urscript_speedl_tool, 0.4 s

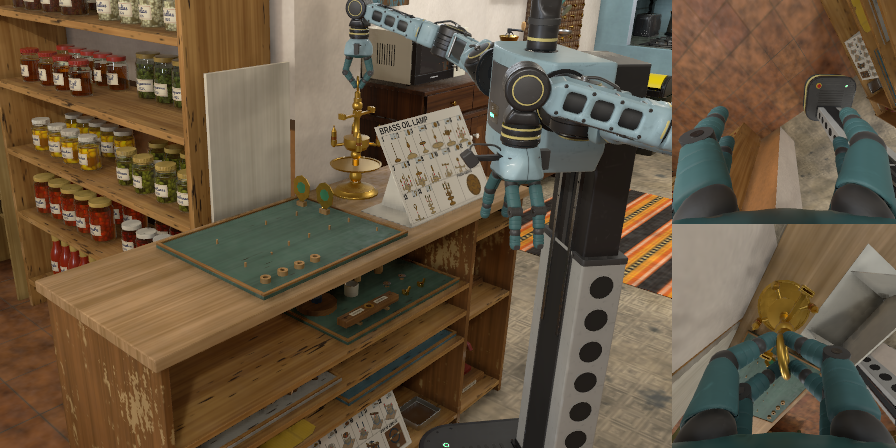R 72 400 2158, 0 100 -1, 98 0 -18, 2, tips 18 -13 130, 19 6 130, -19 13 131, -19 -5 130. L 284 415 1047, 0 100 0, -15 0 99, 112, tips 19 66 131, 19 -66 131, -19 -66 131, -19 66 131. Base. Camera 751, 1 37 93, 100 -1 0

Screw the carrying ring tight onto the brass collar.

speedl(in_tool([0.000, 0.001, -0.003, 0.00, 0.00, -0.22]), a=5) # right
rq_move(217) # right
set_thumb([0.000, -0.047, 0.013]) # right
set_index([0.000, 0.064, 0.022]) # right
set_middle([0.000, 0.063, 0.021]) # right
set_ring([0.000, -0.063, 0.022]) # right
speedl(in_tool([0.000, 0.000, 0.000, 0.00, 0.00, 0.00]), a=5) # left
rq_move(0) # left
set_thumb([0.000, 0.000, 0.000]) # left
set_index([0.000, 0.000, 0.000]) # left
set_middle([0.000, 0.000, 0.000]) # left
set_ring([0.000, 0.000, 0.000]) # left
set_base([0.000, 0.000, 0.000])
